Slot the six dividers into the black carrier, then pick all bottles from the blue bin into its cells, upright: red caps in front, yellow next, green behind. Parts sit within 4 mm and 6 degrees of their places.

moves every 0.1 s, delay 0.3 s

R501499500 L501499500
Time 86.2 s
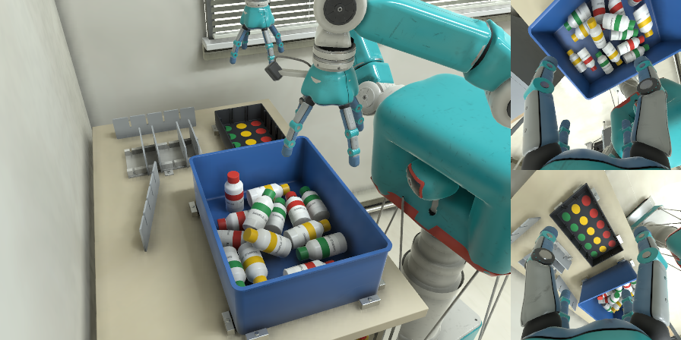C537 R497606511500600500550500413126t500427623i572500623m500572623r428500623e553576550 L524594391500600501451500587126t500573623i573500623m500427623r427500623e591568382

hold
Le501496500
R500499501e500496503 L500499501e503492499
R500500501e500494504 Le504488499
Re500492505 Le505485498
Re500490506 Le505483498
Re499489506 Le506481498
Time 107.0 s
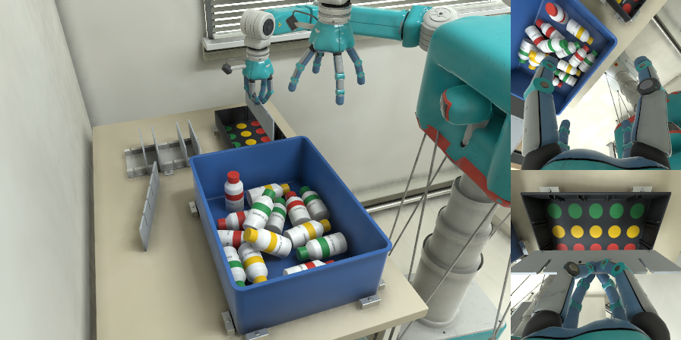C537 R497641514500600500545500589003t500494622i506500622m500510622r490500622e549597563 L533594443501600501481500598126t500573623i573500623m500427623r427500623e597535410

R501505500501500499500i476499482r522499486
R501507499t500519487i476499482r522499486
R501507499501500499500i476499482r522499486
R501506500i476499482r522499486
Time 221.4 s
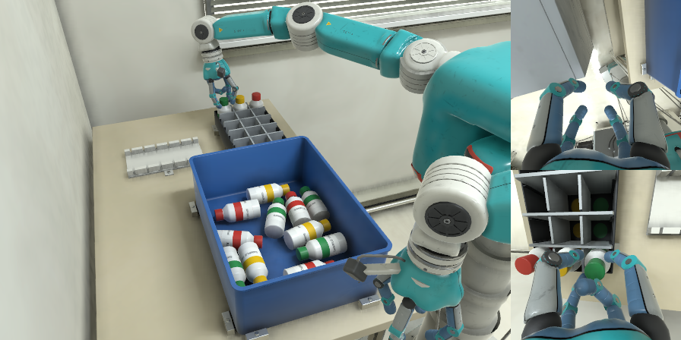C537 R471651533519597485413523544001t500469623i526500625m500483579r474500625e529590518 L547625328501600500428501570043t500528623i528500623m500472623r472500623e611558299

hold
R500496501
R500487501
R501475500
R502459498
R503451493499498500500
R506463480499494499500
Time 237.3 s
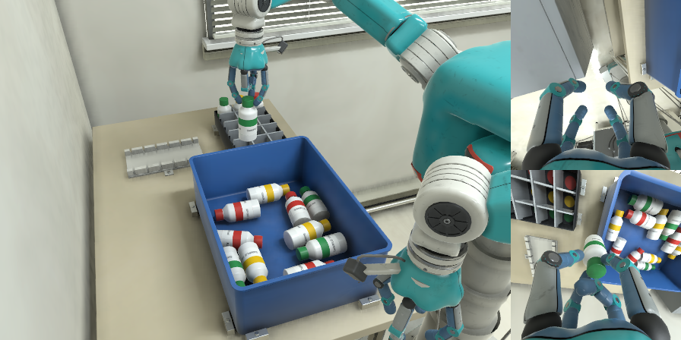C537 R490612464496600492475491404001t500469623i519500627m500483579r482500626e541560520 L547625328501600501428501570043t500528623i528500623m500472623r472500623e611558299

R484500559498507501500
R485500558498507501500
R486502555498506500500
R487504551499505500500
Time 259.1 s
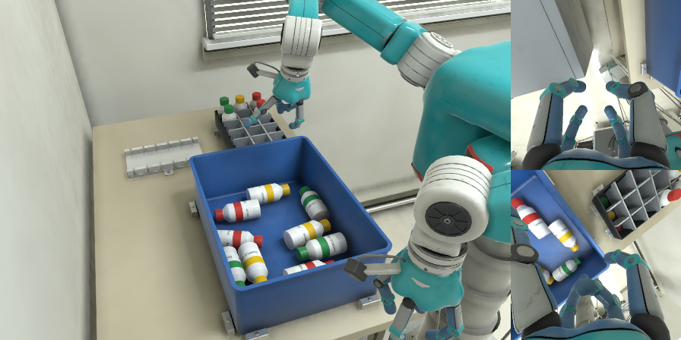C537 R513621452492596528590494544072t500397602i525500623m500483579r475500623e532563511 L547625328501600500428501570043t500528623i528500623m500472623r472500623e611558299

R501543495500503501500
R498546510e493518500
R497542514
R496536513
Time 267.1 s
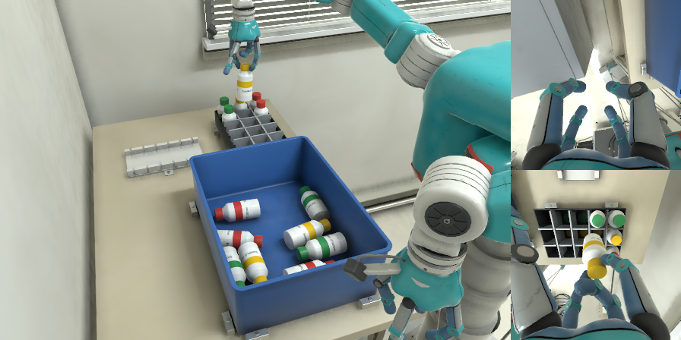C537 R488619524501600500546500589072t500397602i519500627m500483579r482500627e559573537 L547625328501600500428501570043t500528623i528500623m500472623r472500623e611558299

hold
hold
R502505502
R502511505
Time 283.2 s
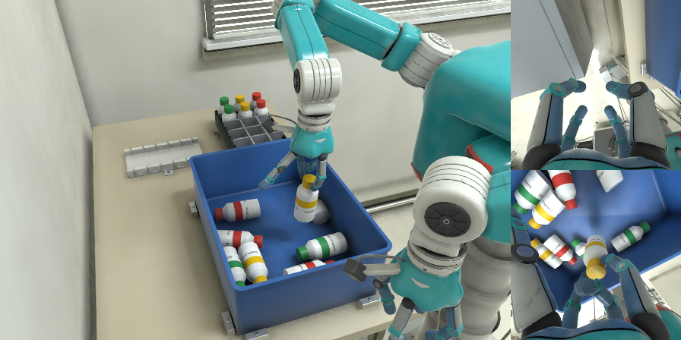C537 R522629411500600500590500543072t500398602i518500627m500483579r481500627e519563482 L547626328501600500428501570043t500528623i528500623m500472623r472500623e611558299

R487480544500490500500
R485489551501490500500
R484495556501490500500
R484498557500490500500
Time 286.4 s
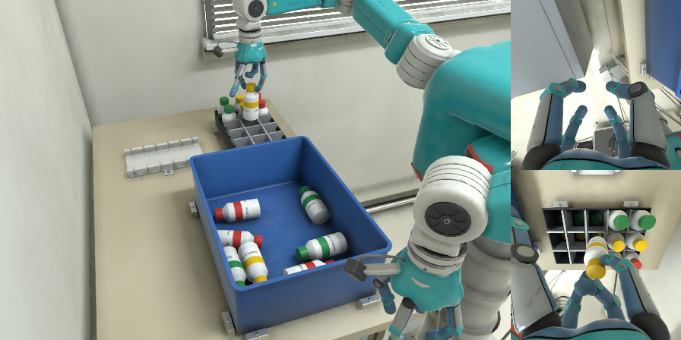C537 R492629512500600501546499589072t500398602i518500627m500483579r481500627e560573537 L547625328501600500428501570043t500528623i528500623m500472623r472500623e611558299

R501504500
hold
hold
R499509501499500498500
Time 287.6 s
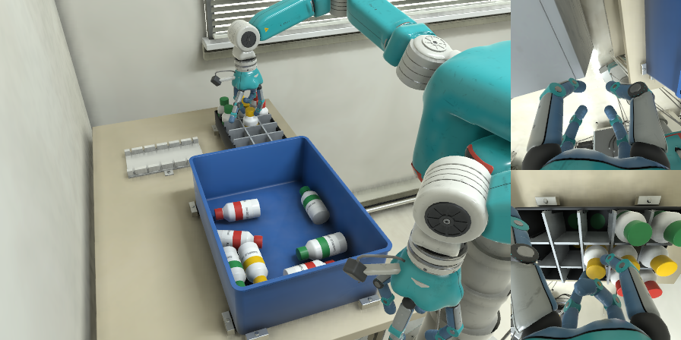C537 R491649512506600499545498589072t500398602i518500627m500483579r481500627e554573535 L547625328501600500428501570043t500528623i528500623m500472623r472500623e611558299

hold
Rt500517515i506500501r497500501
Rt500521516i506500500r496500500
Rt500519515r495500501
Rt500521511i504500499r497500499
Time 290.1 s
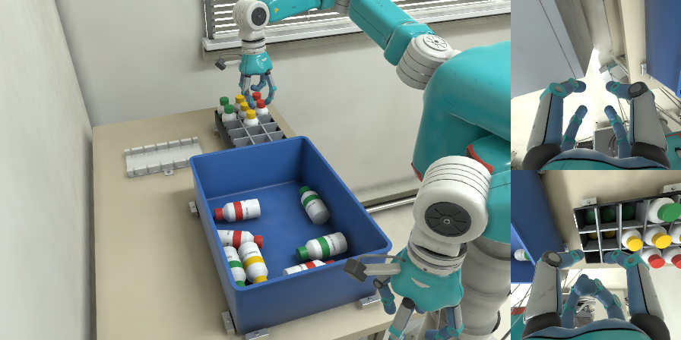C537 R498630492508599489559504581001t500469623i525500623m500483579r475500623e556572535 L547625328501600500428501570043t500528623i528500623m500472623r472500623e611558299

R521500445493512495500
R521500445493512494500
R521501445493512494500e480496484
R521501444493512494500e479493481
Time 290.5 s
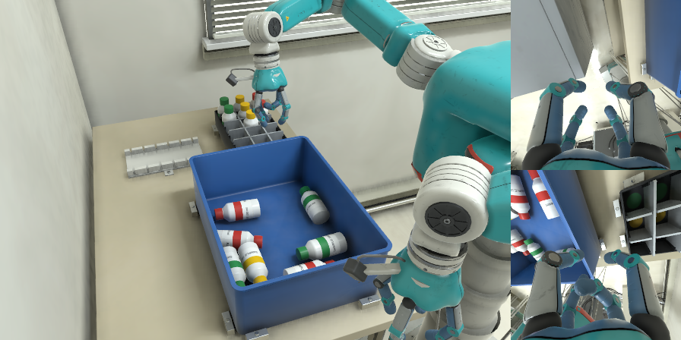C537 R507631467512597477573507568001t500469623i525500623m500483579r475500623e551571532 L547625328501600500428501570043t500528623i528500623m500472623r472500623e611558299

R521499444493512494500
R522500445494512493500
R522502446494512492500
R520509450494510493500
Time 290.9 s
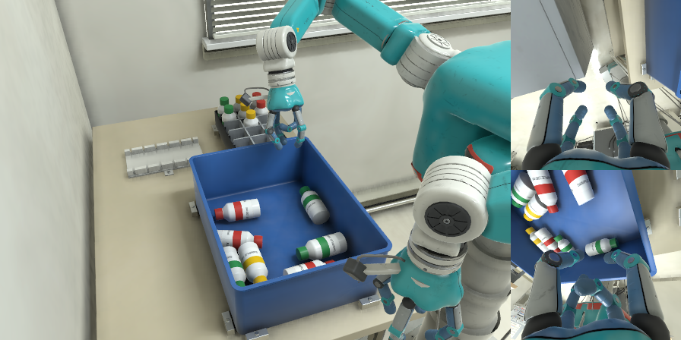C537 R516632442515593465584506553001t500469623i525500623m500483579r475500623e542570525 L547626328501600500428501570043t500528623i528500623m500472623r472500623e611558299

R518518455496508495500
R514527464497505497500
R511533473e480506469
R509533480
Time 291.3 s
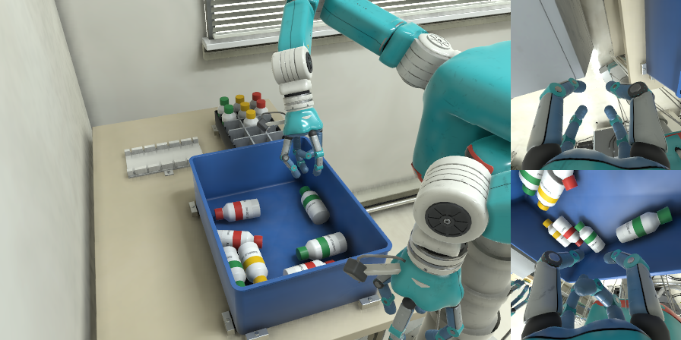C537 R524635419518588456592501539001t500469623i525500623m500483579r475500623e531568513 L547625328501600500428501570043t500528623i528500623m500472623r472500623e611558299

R507529484
R505520490
R503511495
R502504498
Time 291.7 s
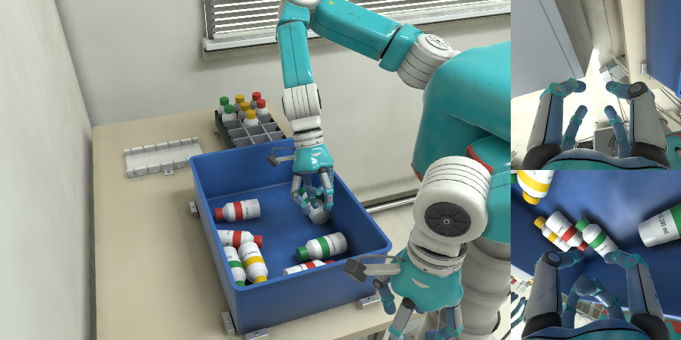C537 R529649408519587454593499537001t500469623i525500623m500483579r475500623e522571499 L547626328501600500428501570043t500528623i528500623m500472623r472500623e611558299

R501501499
hold
hold
hold
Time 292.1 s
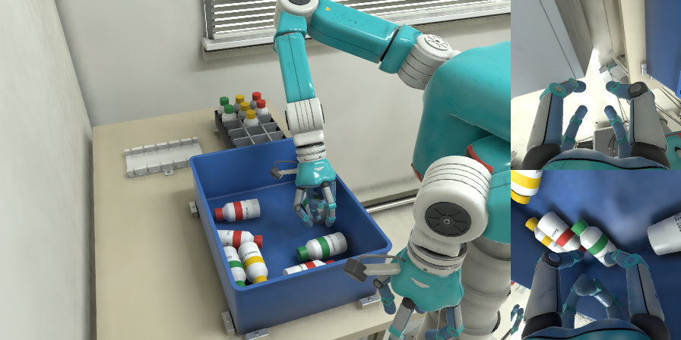C537 R530654405519587454593500536001t500469623i525500623m500483579r475500623e519573494 L547625328501600500428501570043t500528623i528500623m500472623r472500623e611558299

R494503496503500501500
R487509491506501502500
R480514486509501503500
R477517484510501504500
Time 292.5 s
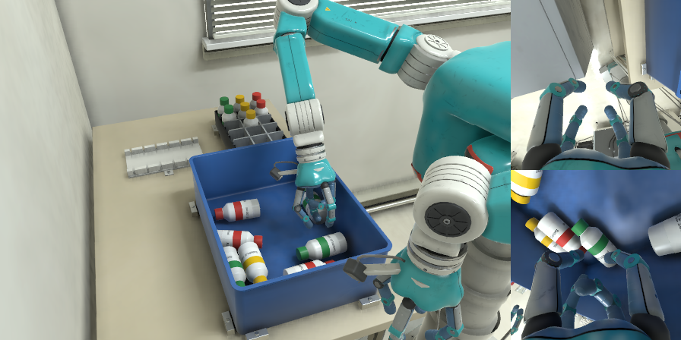C537 R529654405518587454593500536001t500469623i525500623m500483579r475500623e519573494 L547625328501600500428501570043t500528623i528500623m500472623r472500623e611558299

R483519486508501504500
R492520490505500502500
R498517493502500501500
R501513495
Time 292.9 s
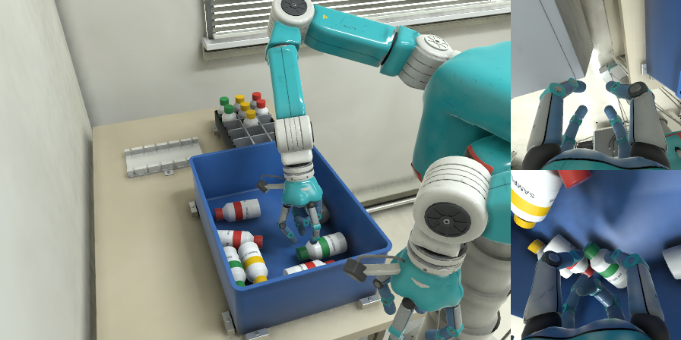C537 R520661399514593465594499535001t500469623i525500623m500483579r475500623e515575482 L547626328501600500428501570043t500528623i528500623m500472623r472500623e611558299

R502506498
hold
R501499500
hold
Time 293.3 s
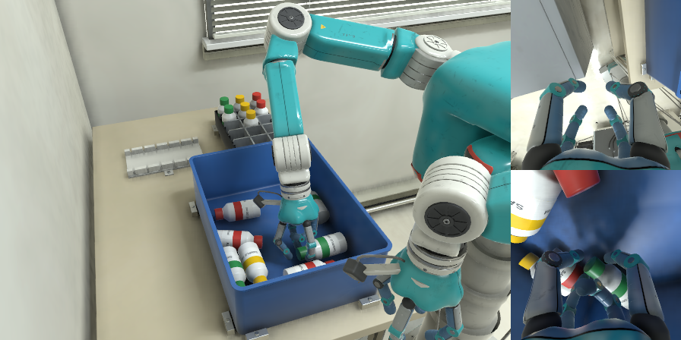C537 R519668396513594468594499535001t500469623i525500623m500483579r475500623e513579475 L547626328501600500428501570043t500528623i528500623m500472623r472500623e611558299

Ri494500501r506500501
Ri495500501r505500501
Ri495500501r505500501
Ri495500501r505500501
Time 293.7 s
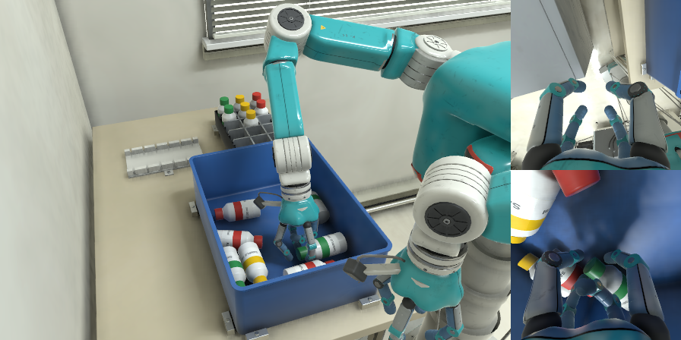C537 R519669396513594468594499535001t500469623i525500623m500483579r475500623e513579474 L547626328501600500428501570043t500528623i528500623m500472623r472500623e611558299

Ri495500501r505500501
Ri494500500r506500500
Ri493500499r506500500
Ri491500498r507500499
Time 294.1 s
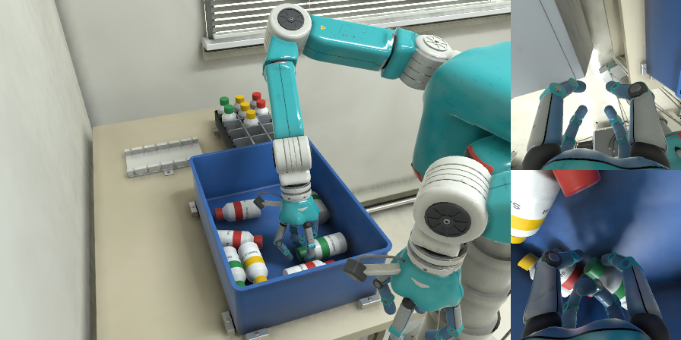C537 R519669396513594468594499535001t500469623i520500625m500483579r480500625e513579474 L547626328501600500428501570043t500528623i528500623m500472623r472500623e611558299

hold
Ri493500498r509500498
Rr509500497
hold
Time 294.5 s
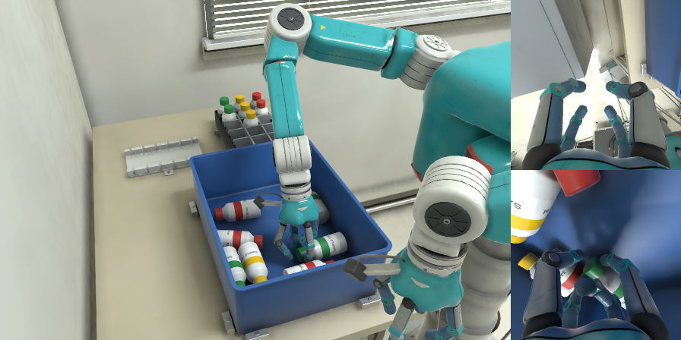C537 R519668396513594468594499535001t500469623i517500626m500483579r480500627e513579474 L547626328501600500428501570043t500528623i528500623m500472623r472500623e611558299

hold
R501490501502497501500
R502480502504495502500e503486497
R503474502506495503500e504481495
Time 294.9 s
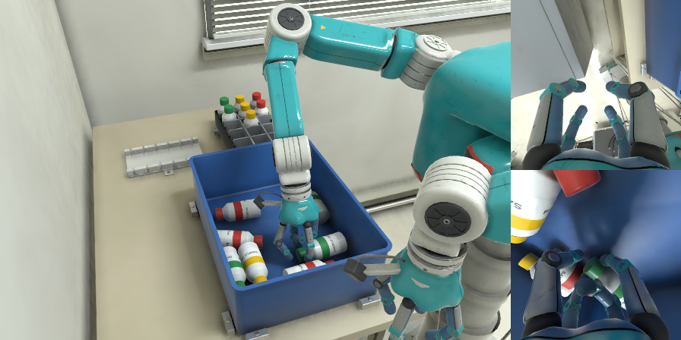C537 R519668396513594468594499535001t500469623i517500626m500483579r481500627e513579474 L547626328501600500428501570043t500528623i528500623m500472623r472500623e611558299

R504475502509496504500e505479489
R505477501511499505500
R506480501512501505500
R507483501511503505500
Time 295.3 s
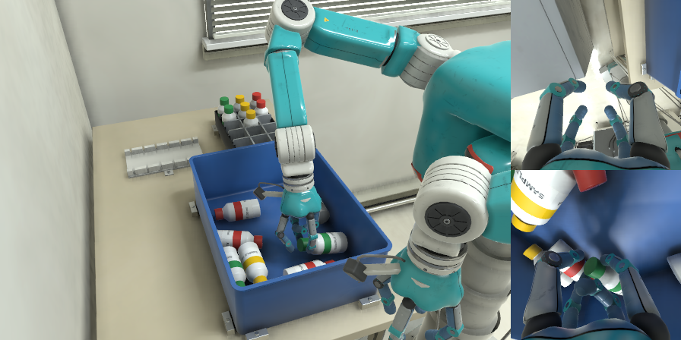C537 R520661397511596476591500541001t500469623i518500627m500483579r481500627e514574474 L547625328501600500428501570043t500528623i528500623m500472623r472500623e611558299

R508485502510505504500
R509487502509507503500
R510487502507507503500
R510486502504505502500
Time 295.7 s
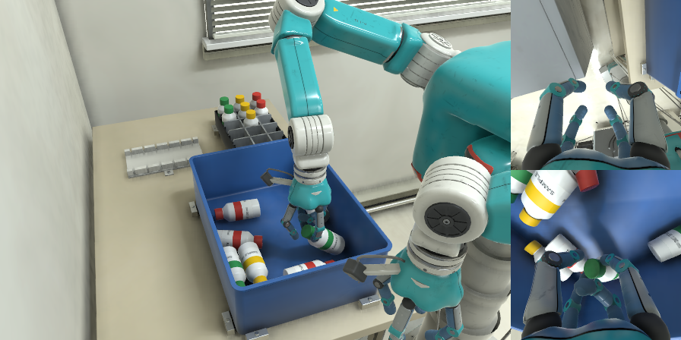C537 R522653398504600492592500538001t500469623i518500627m500483579r481500627e517565466 L547626328501600500428501570043t500528623i528500623m500472623r472500623e611558299

R508485503
R504490502
hold
hold
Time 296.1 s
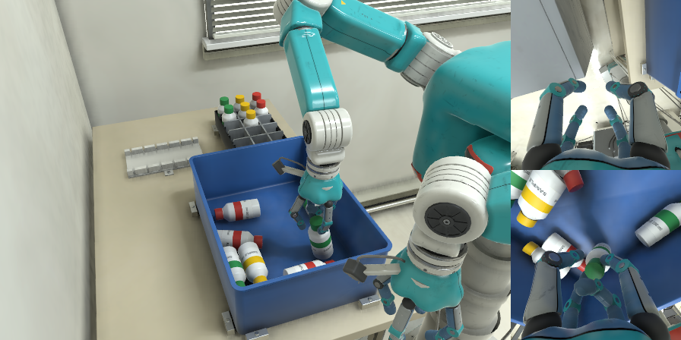C537 R526648399500600500595500530001t500469623i518500627m500483579r481500627e519560462 L547626328501600500428501570043t500528623i528500623m500472623r472500623e611558299

hold
R501495501
R501491501
R501483500
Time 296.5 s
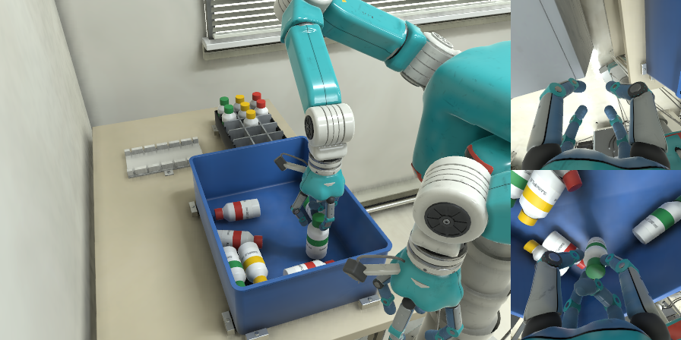C537 R526647399500600500595500530001t500469623i518500627m500483579r481500627e520559463 L547626328501600500428501570043t500528623i528500623m500472623r472500623e611558299

R501475500500499500500
R501464501500498500500
R500456502500497500500
R498453506500495500500
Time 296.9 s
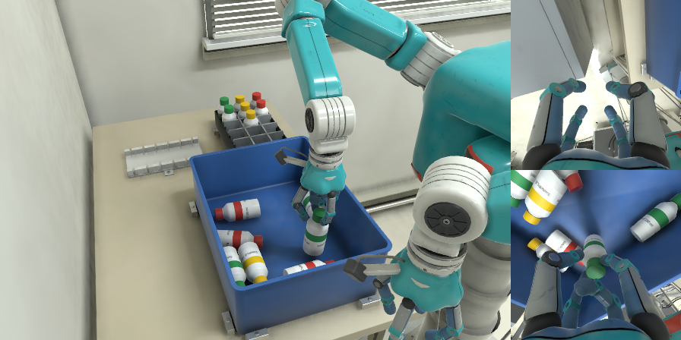C537 R526642399500600500595500530001t500469623i518500627m500483579r481500627e521557464 L547626328501600500428501570043t500528623i528500623m500472623r472500623e611558299

R496453512501493500500
R491460523501491500500e509488528
R487468533500490500500
R483479543500489500500
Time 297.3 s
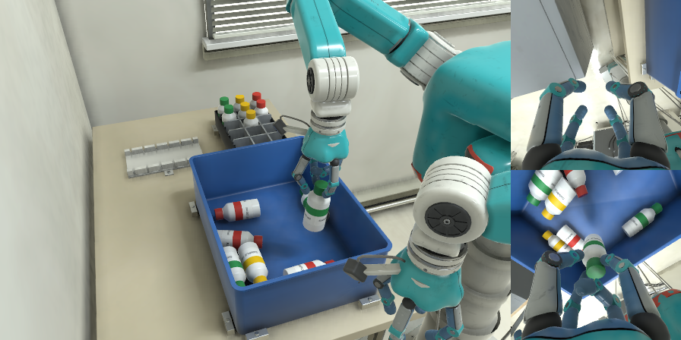C537 R526624400500600500593500536001t500469623i518500627m500483579r481500627e524551469 L547626328501600501428501570043t500528623i528500623m500472623r472500623e611558299

R479489549500489500500
R477496553500490500500
R477499555500490500500
R477499555501490501500e515515544
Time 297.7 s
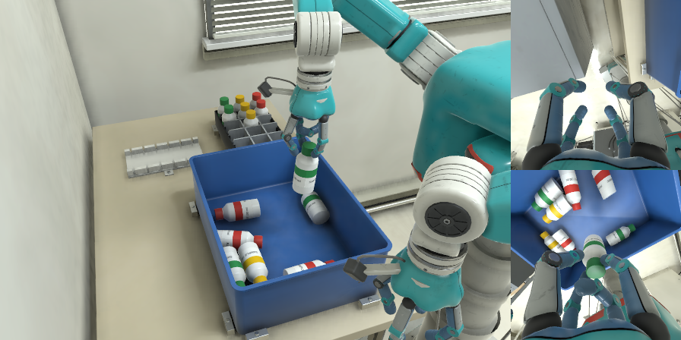C537 R519612416501600500587500550001t500469623i518500627m500483579r481500627e527549485 L547626328501600501428501570043t500528623i528500623m500472623r472500623e611558299

R477499555501490501500e517515540
R477499554500490500500e518516537
R477500555500490500500e519516534
R477500554501491500500
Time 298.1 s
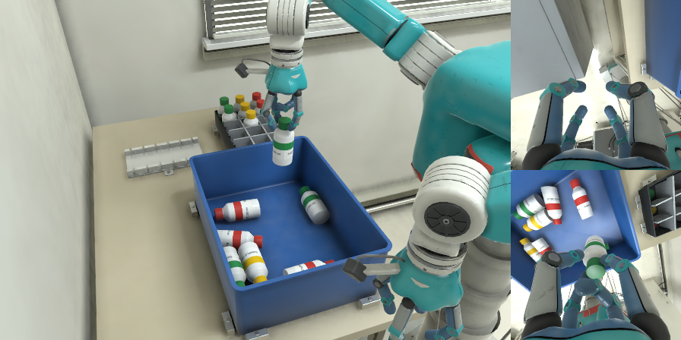C537 R509612439500600500578500562001t500469623i518500627m500483579r481500627e532556505 L547626328501600500428501570043t500528623i528500623m500472623r472500623e611558299

R477499554501490501500
R476499555500490501500
R476499555500490500500
R477499555500490500500
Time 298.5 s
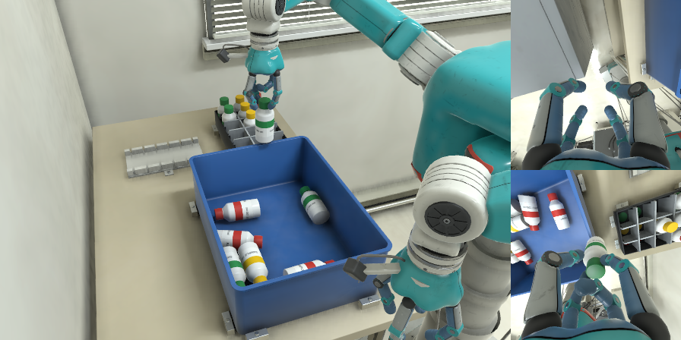C537 R499613463501600500569499573001t500469623i518500627m500483579r481500627e540563520 L547625328501600500428501570043t500528623i528500623m500472623r472500623e611558299

R477500553500490501500
R478502551501491501500
R480504546501492500500
R484507537500493500500
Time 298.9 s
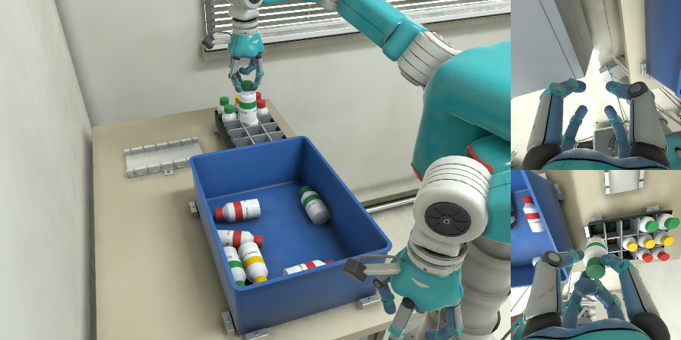C537 R489613487501600500557500582001t500469623i518500627m500483579r481500627e546568528 L547626328501600501428501570043t500528623i528500623m500472623r472500623e611558299

R489510528500494501500
R493510518
R496508510501498500500
R499505503
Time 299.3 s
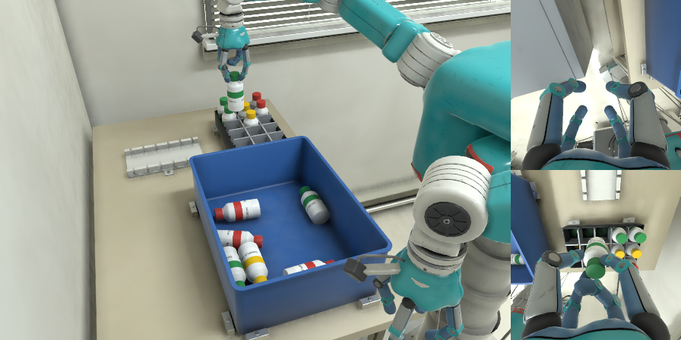C537 R481616505501600500548500588001t500469623i518500627m500483579r481500627e548570530 L547626328501600500428501570043t500528623i528500623m500472623r472500623e611558299

R500503501
hold
hold
hold
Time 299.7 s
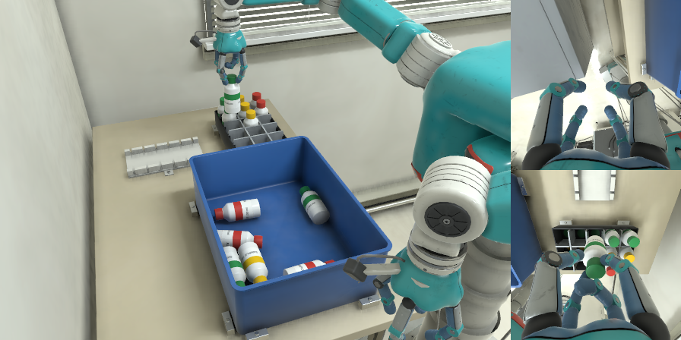C537 R479620509501600501545499589001t500469623i518500627m500483579r481500627e548571530 L547626328501600500428501570043t500528623i528500623m500472623r472500623e611558299

R502506500
R502515501
R502518502
R501516501
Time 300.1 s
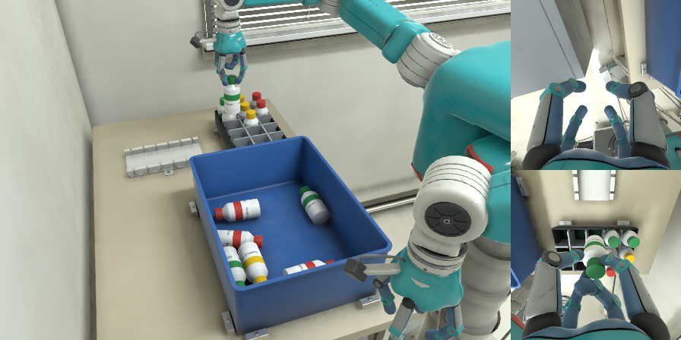C537 R479621509500600501545499589001t500469623i518500627m500483579r481500627e548571530 L547625328501600500428501570043t500528623i528500623m500472623r472500623e611558299

R501515500
R501513500499500501500
R501511500
R501509501
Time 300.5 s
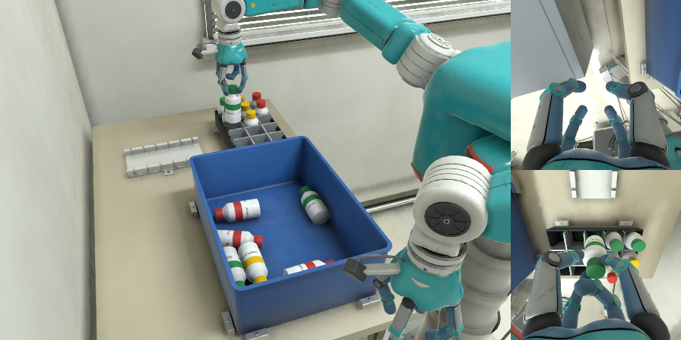C537 R479629509501600501545499589001t500469623i518500627m500483579r481500627e548572531 L547626328501600500428501570043t500528623i528500623m500472623r472500623e611558299

R501505500
hold
hold
hold
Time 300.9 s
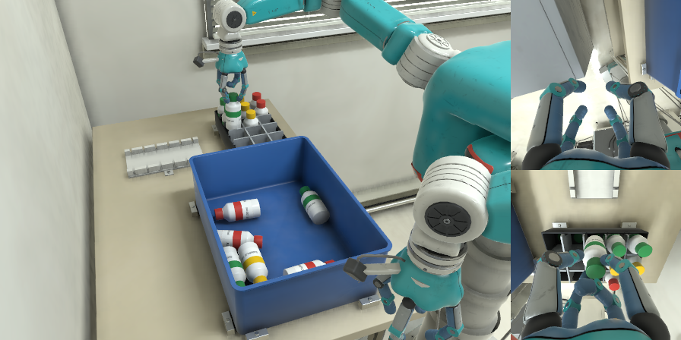C537 R480634509500600500545500589001t500469623i518500627m500483579r481500627e548572531 L547625328501600500428501570043t500528623i528500623m500472623r472500623e611558299

R500508500501500499500
R499519499503500498500
R499526498503500498500
R499526498503500498500
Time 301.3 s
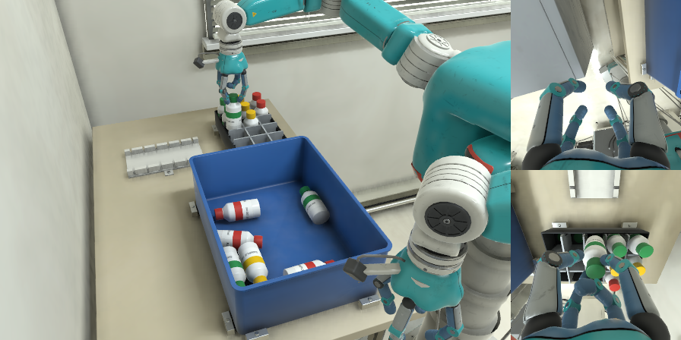C537 R480635509500600500545500589001t500469623i518500627m500483579r481500627e548572531 L547625328501600500428501570043t500528623i528500623m500472623r472500623e611558299

R500523499
R501517500
R501509500
hold
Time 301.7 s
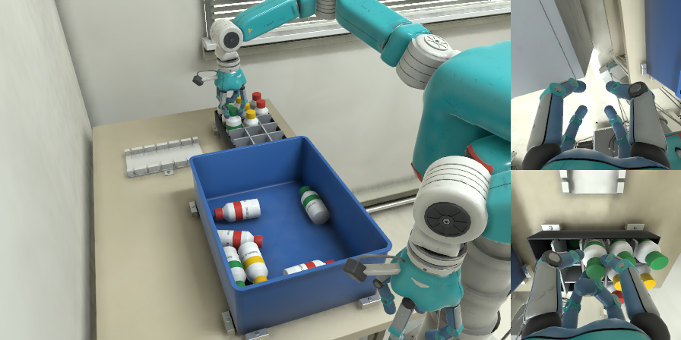C537 R479646509503600505545494589001t500469623i518500627m500483579r481500627e544573528 L547626328501600500428501570043t500528623i528500623m500472623r472500623e611558299

hold
hold
Ri506500501r494500501
Ri506500500r494500500
hold
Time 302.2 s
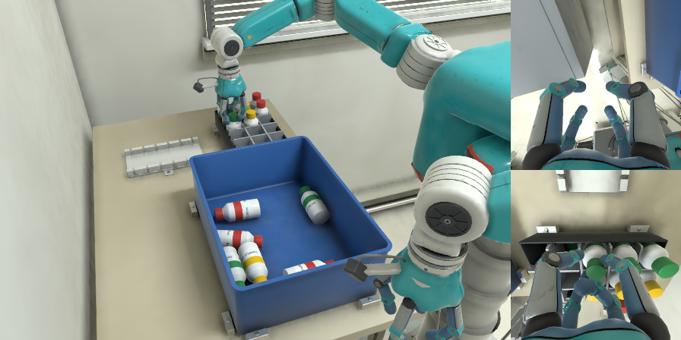C537 R479650509503600505545494589001t500469623i518500627m500483579r481500627e543574527 L547625328501600500428501570043t500528623i528500623m500472623r472500623e611558299

Ri505500500r495500500
Ri504500499r496500499
Ri504500499
Rr497500499
Ri501500499r499500499
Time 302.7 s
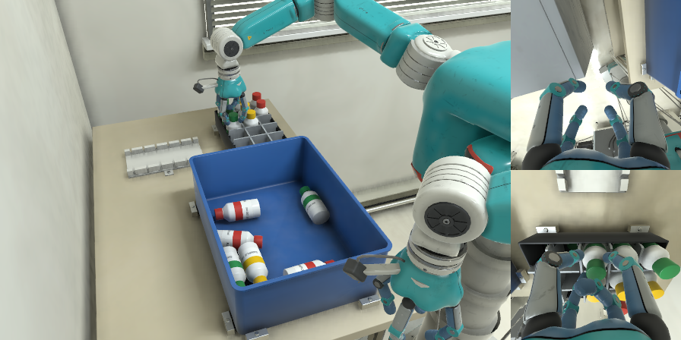C537 R479650509503600505545494589001t500469623i523500627m500483579r476500627e543574527 L547626328501600500428501570043t500528623i528500623m500472623r472500623e611558299

Ri500500499r500500499
Ri499500498r501500498
Ri499500498r502500498
hold
R501497500i499500499
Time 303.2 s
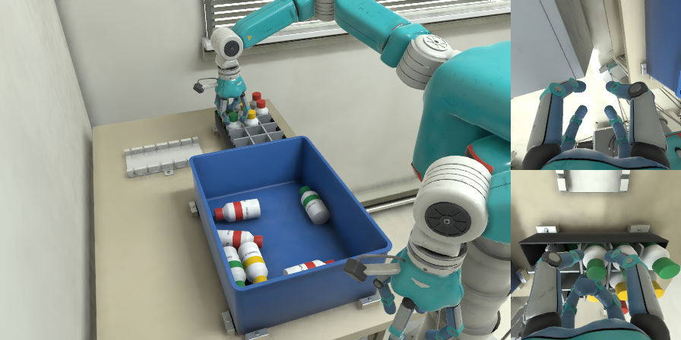C537 R479650509503600505545494589001t500469623i526500624m500483579r474500625e543574527 L547625328501600500428501570043t500528623i528500623m500472623r472500623e611558299

R501486500
R501473500
R502458497500498500500
R504451490500494500500
R510464471499483498500
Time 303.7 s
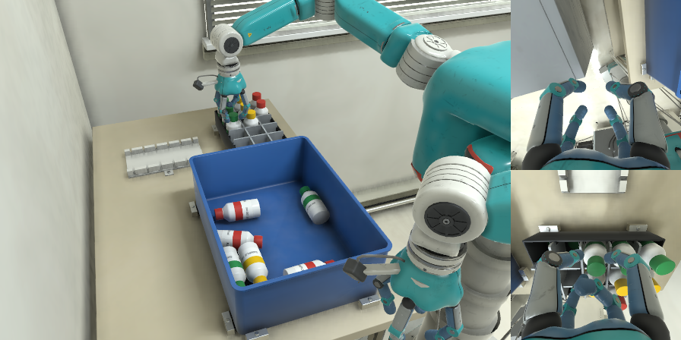C537 R479646508503600505545494589001t500469623i525500623m500483579r475500624e543573528 L547626328501600500428501570043t500528623i528500623m500472623r472500623e611558299

R515483452497472497500
R517495442496467497500
R518499441496466498500
R519500441495465498500e485493484
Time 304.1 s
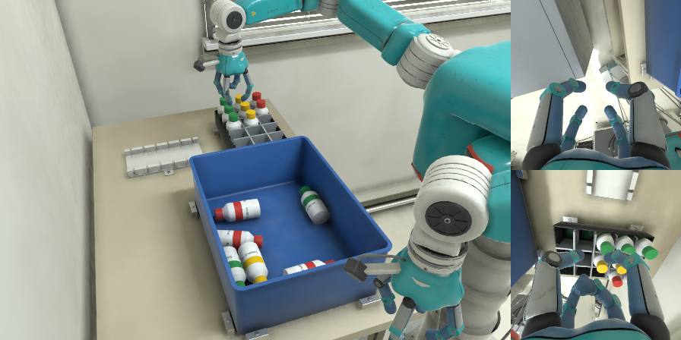C537 R482631499504600504528495596001t500469623i525500623m500483579r475500624e545571529 L547625328501600500428501570043t500528623i528500623m500472623r472500623e611558299

R519500441495465498500e483492481
R518500441495466499500e481494478
R519501442494466499500e480495475
R519499442494466499500e480494472
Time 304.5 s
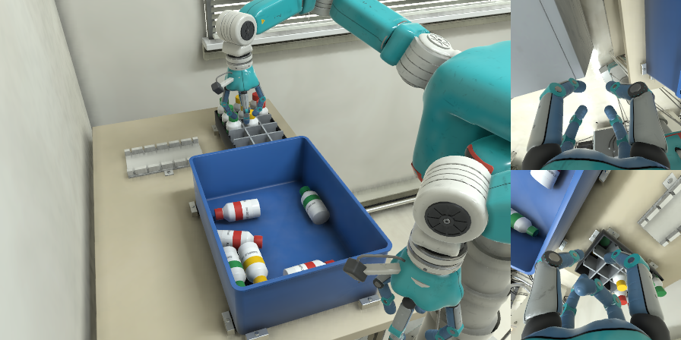C537 R489630474506600500477501597001t500469623i525500623m500483579r475500624e540569523 L547625328501600500428501570043t500528623i528500623m500472623r472500623e611558299

R519499442494466500500e479496469
R518500441494466500500e479497466
R518500441493466500500e480498463
R518500441493466501500e482498461
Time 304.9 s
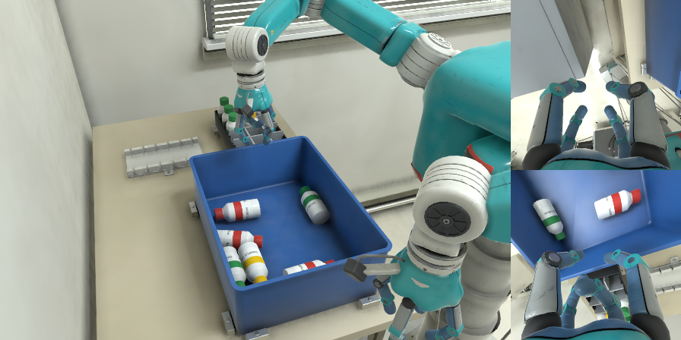C537 R497631448508600496432508573001t500469623i525500623m500483579r475500624e531567512 L547626328501600500428501570043t500528623i528500623m500472623r472500623e611558299

R519499442493466502500
R518499442493467502500
R518501442493467502500
R518506444493468502500
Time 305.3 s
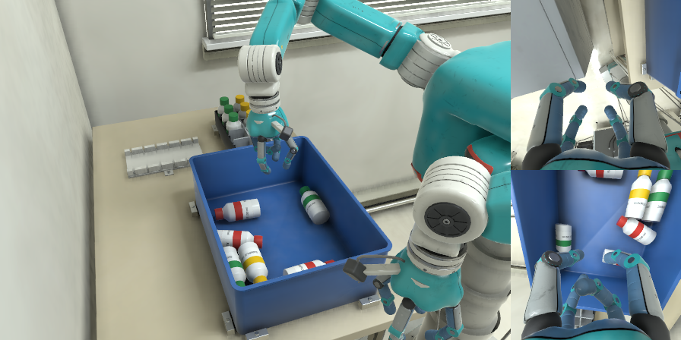C537 R504632422510599492405512529001t500469623i525500623m500483579r475500624e523566496 L547626328501600500428501570043t500528623i528500623m500472623r472500623e611558299

R518513450493472502500e492510457
R514525464495481501500
R511536479498491501500
R508540490499497501500
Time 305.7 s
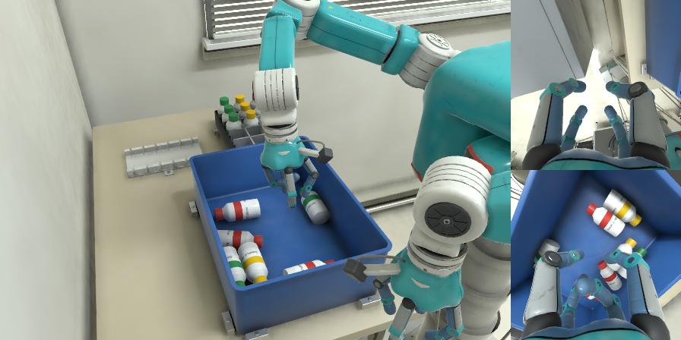C537 R512634397513598488402510481001t500469623i525500623m500483579r475500624e516568477 L547626328501600500428501570043t500528623i528500623m500472623r472500623e611558299

R506536494
R505524497
R503513499
R502505500
